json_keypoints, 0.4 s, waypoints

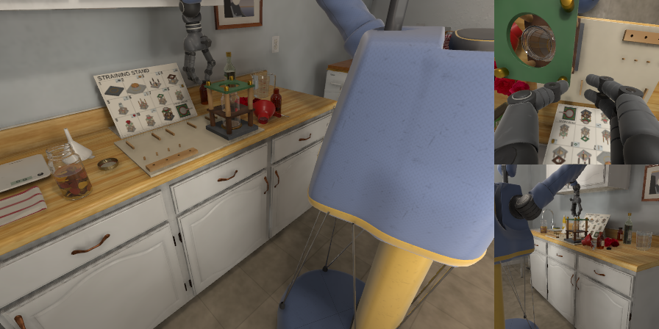R 752 -73 1173, -2 -6 -100, 20 98 -7, 29, tips 0 -26 176, 15 26 178, -15 26 178. Base. Camera -37 776 1426, 48 -71 -52, -84 -54 -2
{"arm": {"points": [753.7, -65.1, 1293.0, 746.6, -96.7, 1175.0, 756.5, -48.9, 1171.7], "thumb": [0.0, -25.8, 175.6], "index": [15.2, 25.7, 178.4], "middle": [-15.2, 25.5, 178.1]}, "base": [0.0, 0.0, 0.000]}

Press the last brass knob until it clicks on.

{"arm": {"points": [753.4, -68.5, 1292.4, 747.0, -97.8, 1173.5, 757.3, -48.2, 1171.5], "thumb": [0.0, -28.6, 178.4], "index": [15.2, 26.1, 177.5], "middle": [-15.2, 25.1, 178.1]}, "base": [-0.2, 0.1, 0.000]}
